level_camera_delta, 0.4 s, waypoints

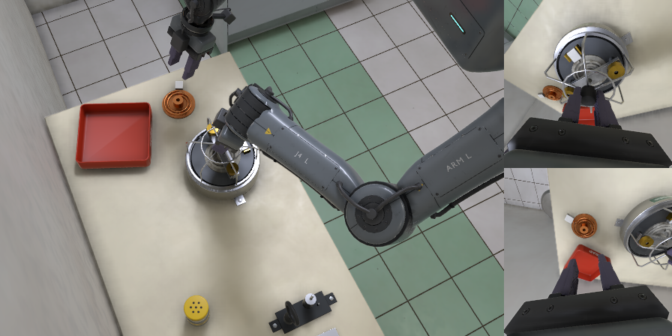R -122 1040 731, -29 94 -17, 70 9 -71, 38. L -26 1085 562, -32 94 12, -34 1 -94, 27. Base. Camera 1219, 3 91 42, 100 -4 0

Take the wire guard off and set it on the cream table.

R500500500 L501477499499500500473 B500500500
